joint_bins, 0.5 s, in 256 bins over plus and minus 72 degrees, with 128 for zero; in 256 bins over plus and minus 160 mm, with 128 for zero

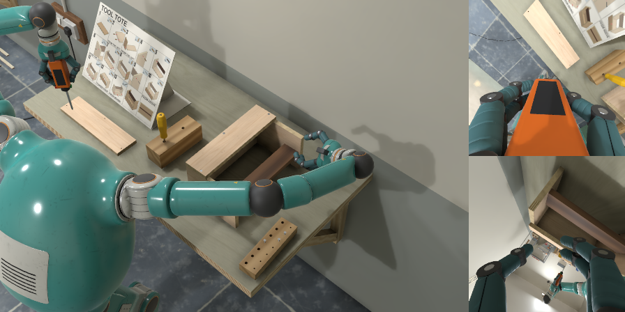R joints 89 102 -88 55 -2 90 -52, 489 -513 209, 35 82 -45, -82 3 -57, 42, tips 0 -30 145, 12 29 147, -12 29 147. L joints 149 89 -80 122 -45 105 11, 315 220 337, -1 -1 -100, 50 -87 0, 35, tips 0 26 144, 12 -26 146, -12 -26 146. Torso joints 416. Base. Camera -685 -941 1605, 57 32 -76, 46 -88 -3

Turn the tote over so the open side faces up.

96 119 117 127 169 145 42 86 128 128 128 128 128 128 128 128 128 128 128 128 128 128 128 128 40 128 128 128 128 128 128 128 128 128 128 128 128 128
